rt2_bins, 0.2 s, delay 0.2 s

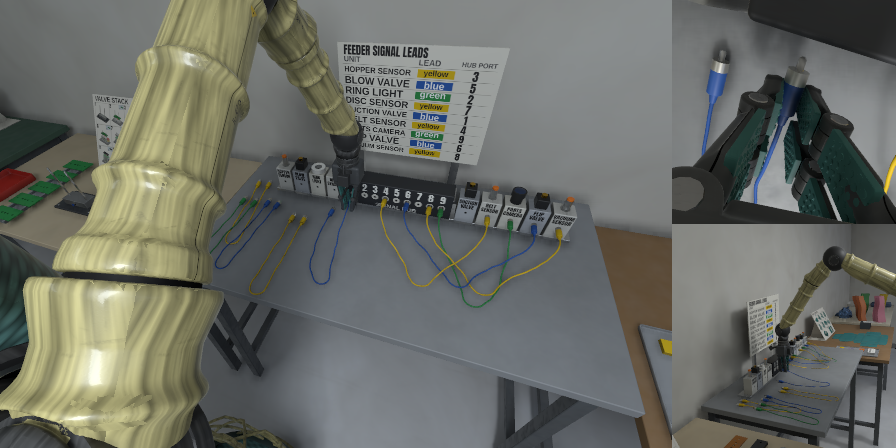R 820 -127 64, 0 0 -100, 2 -100 0, 13. Base. Camera 114 -407 722, 64 30 -70, 37 -93 -7

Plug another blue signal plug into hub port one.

0 132 129 128 128 128 128 255 128 128 128
